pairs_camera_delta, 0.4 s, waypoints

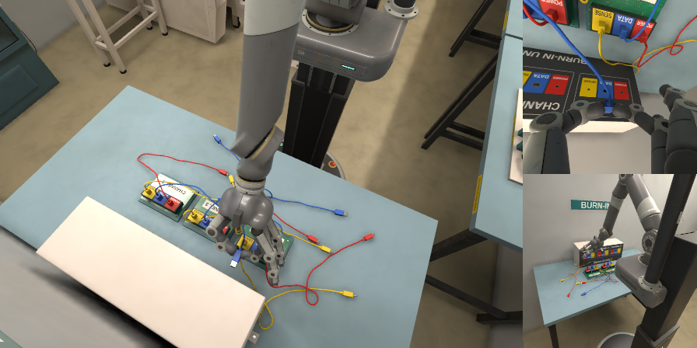R -51 185 642, -15 89 43, 95 25 -19, 10, tips 0 -20 158, 30 92 177, 0 14 160, -30 92 177. Base. Camera 839, 1 -49 -87

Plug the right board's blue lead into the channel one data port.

position x=+0 y=+7 z=+11 grip=-10 thumb thumb_x=+0 thumb_y=+7 thumb_z=-4 index index_x=+0 index_y=+2 index_z=-1 middle middle_x=+0 middle_y=-11 middle_z=-6 ring ring_x=+0 ring_y=+1 ring_z=+0 | base forward=+0 left=+0 turn_left=+0.0
